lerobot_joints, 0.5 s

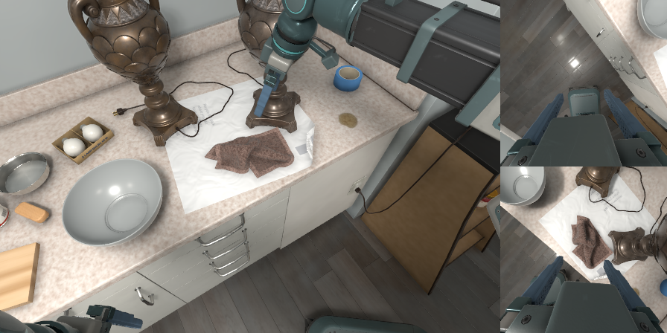R joints 43 63 63 7 -75 -26, 499 -553 281, 27 -9 -96, -31 -95 0, 80. L joints -19 120 120 0 -90 19, 655 -44 271, 0 0 -100, 0 -100 0, 80. Torso joints 931. Camera 471 -76 703, 9 -56 -83, -99 -10 -4
{"right_j1.pos": 43.2, "right_j2.pos": 63.2, "right_j3.pos": 63.1, "right_j4.pos": 7.0, "right_j5.pos": -75.0, "right_j6.pos": -26.2, "right_grip.pos": 100, "left_j1.pos": -19.4, "left_j2.pos": 120.1, "left_j3.pos": 120.1, "left_j4.pos": 0.0, "left_j5.pos": -90.1, "left_j6.pos": 19.4, "left_grip.pos": 100, "t1.pos": 931.0}

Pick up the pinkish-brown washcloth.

{"right_j1.pos": 42.5, "right_j2.pos": 75.2, "right_j3.pos": 75.2, "right_j4.pos": 6.8, "right_j5.pos": -67.1, "right_j6.pos": -17.7, "right_grip.pos": 100, "left_j1.pos": -19.4, "left_j2.pos": 120.0, "left_j3.pos": 120.0, "left_j4.pos": 0.0, "left_j5.pos": -90.1, "left_j6.pos": 19.4, "left_grip.pos": 100, "t1.pos": 930.4}
